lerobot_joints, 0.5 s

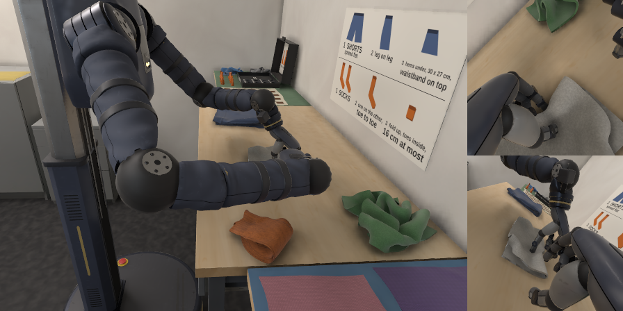R joints 29 56 -43 88 130 -60 -88, 474 -211 211, 6 49 -87, 10 86 50, 30, tips 15 16 124, 15 78 125, 6 44 74, -10 40 66, -21 39 60. L joints 40 8 -59 88 24 -74 42, 517 -74 159, -15 -9 -98, -93 36 10, 9, tips 15 -30 125, 15 -63 126, 6 -43 74, -10 -40 66, -21 -39 60. Torso joints 759. Base. Camera 233 -889 624, 14 88 -45, 99 -14 4
{"right_j1.pos": 28.9, "right_j2.pos": 56.5, "right_j3.pos": -43.4, "right_j4.pos": 88.5, "right_j5.pos": 129.6, "right_j6.pos": -60.5, "right_j7.pos": -87.9, "right_grip.pos": 31, "right_thumb_x.pos": 15.1, "right_thumb_y.pos": 16.0, "right_thumb_z.pos": 124.1, "right_index_x.pos": 15.1, "right_index_y.pos": 78.0, "right_index_z.pos": 125.1, "right_middle_x.pos": 6.3, "right_middle_y.pos": 43.6, "right_middle_z.pos": 74.2, "right_ring_x.pos": -9.9, "right_ring_y.pos": 40.3, "right_ring_z.pos": 66.0, "right_little_x.pos": -21.4, "right_little_y.pos": 39.2, "right_little_z.pos": 59.7, "left_j1.pos": 40.4, "left_j2.pos": 8.1, "left_j3.pos": -59.2, "left_j4.pos": 88.3, "left_j5.pos": 24.5, "left_j6.pos": -74.1, "left_j7.pos": 42.5, "left_grip.pos": 9, "left_thumb_x.pos": 14.9, "left_thumb_y.pos": -29.5, "left_thumb_z.pos": 124.7, "left_index_x.pos": 15.4, "left_index_y.pos": -63.3, "left_index_z.pos": 125.7, "left_middle_x.pos": 6.0, "left_middle_y.pos": -43.3, "left_middle_z.pos": 73.8, "left_ring_x.pos": -10.2, "left_ring_y.pos": -40.0, "left_ring_z.pos": 65.8, "left_little_x.pos": -21.4, "left_little_y.pos": -39.4, "left_little_z.pos": 59.6, "t1.pos": 758.7, "forward.pos": 0.0, "left.pos": 0.0, "turn_left.pos": 0.0}

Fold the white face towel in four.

{"right_j1.pos": 28.9, "right_j2.pos": 56.5, "right_j3.pos": -43.4, "right_j4.pos": 88.4, "right_j5.pos": 129.6, "right_j6.pos": -60.5, "right_j7.pos": -87.8, "right_grip.pos": 31, "right_thumb_x.pos": 14.9, "right_thumb_y.pos": 15.7, "right_thumb_z.pos": 124.1, "right_index_x.pos": 15.3, "right_index_y.pos": 78.1, "right_index_z.pos": 124.7, "right_middle_x.pos": 6.3, "right_middle_y.pos": 43.0, "right_middle_z.pos": 73.6, "right_ring_x.pos": -9.9, "right_ring_y.pos": 40.1, "right_ring_z.pos": 65.6, "right_little_x.pos": -21.2, "right_little_y.pos": 39.2, "right_little_z.pos": 59.7, "left_j1.pos": 40.3, "left_j2.pos": 8.1, "left_j3.pos": -59.3, "left_j4.pos": 88.2, "left_j5.pos": 24.3, "left_j6.pos": -73.8, "left_j7.pos": 42.4, "left_grip.pos": 3, "left_thumb_x.pos": 14.8, "left_thumb_y.pos": -30.3, "left_thumb_z.pos": 123.7, "left_index_x.pos": 16.4, "left_index_y.pos": -51.1, "left_index_z.pos": 125.5, "left_middle_x.pos": 5.9, "left_middle_y.pos": -43.4, "left_middle_z.pos": 73.4, "left_ring_x.pos": -10.3, "left_ring_y.pos": -39.9, "left_ring_z.pos": 65.8, "left_little_x.pos": -21.1, "left_little_y.pos": -39.3, "left_little_z.pos": 59.8, "t1.pos": 758.5, "forward.pos": 0.0, "left.pos": 0.0, "turn_left.pos": 0.0}
